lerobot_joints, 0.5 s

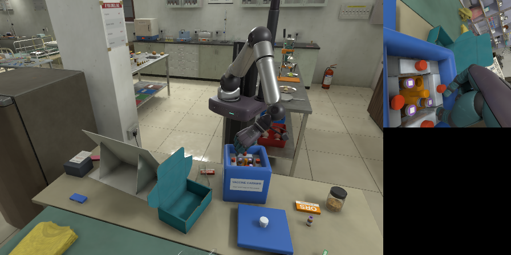R joints -65 40 -8 98 132 -57 -88, 403 306 193, -5 -41 -91, 99 -15 1, 11, tips 15 28 124, 15 65 126, 7 43 69, -10 40 62, -21 39 55. Torso joints 649. Base. Camera 1186 744 793, -64 -60 -47, -68 73 -1
{"j1.pos": -64.6, "j2.pos": 40.5, "j3.pos": -7.7, "j4.pos": 98.3, "j5.pos": 131.9, "j6.pos": -57.4, "j7.pos": -88.3, "grip.pos": 11, "thumb_x.pos": 15.4, "thumb_y.pos": 28.3, "thumb_z.pos": 124.3, "index_x.pos": 15.0, "index_y.pos": 65.3, "index_z.pos": 125.6, "middle_x.pos": 6.6, "middle_y.pos": 42.8, "middle_z.pos": 68.8, "ring_x.pos": -10.0, "ring_y.pos": 40.5, "ring_z.pos": 62.2, "little_x.pos": -21.4, "little_y.pos": 39.1, "little_z.pos": 55.3, "t1.pos": 649.2, "forward.pos": 0.0, "left.pos": 0.0, "turn_left.pos": 0.0}

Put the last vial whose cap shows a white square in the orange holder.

{"j1.pos": -55.8, "j2.pos": 27.9, "j3.pos": -13.5, "j4.pos": 112.1, "j5.pos": 124.1, "j6.pos": -46.0, "j7.pos": -95.8, "grip.pos": 15, "thumb_x.pos": 15.4, "thumb_y.pos": 25.3, "thumb_z.pos": 124.3, "index_x.pos": 15.0, "index_y.pos": 68.2, "index_z.pos": 125.6, "middle_x.pos": 6.6, "middle_y.pos": 42.1, "middle_z.pos": 72.5, "ring_x.pos": -9.9, "ring_y.pos": 40.9, "ring_z.pos": 65.0, "little_x.pos": -21.2, "little_y.pos": 39.1, "little_z.pos": 58.0, "t1.pos": 648.9, "forward.pos": 0.1, "left.pos": -0.1, "turn_left.pos": 0.0}
